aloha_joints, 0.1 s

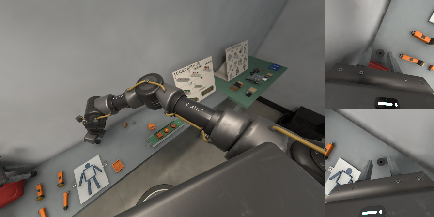R joints 86 -20 -110 62 -45 -5 -68, 532 228 60, 22 42 -88, 88 -48 -1, 43. L joints 83 80 -103 95 -49 9 -137, 468 529 58, 29 -29 -91, -87 -48 -13, 43. Torso joints 737. Base. Camera 124 -28 631, 62 -24 -74, -36 -93 0
[1.447, 1.396, -1.806, 1.658, -0.848, 0.156, -2.384, 0.39, 1.496, -0.341, -1.927, 1.090, -0.789, -0.092, -1.185, 0.39, 0.737, 0.000, 0.000, 0.000]

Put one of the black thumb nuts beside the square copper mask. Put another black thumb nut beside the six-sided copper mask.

[1.428, 1.391, -1.811, 1.654, -0.824, 0.148, -2.377, 0.39, 1.482, -0.345, -1.937, 1.075, -0.778, -0.092, -1.195, 0.39, 0.737, 0.000, 0.000, 0.000]
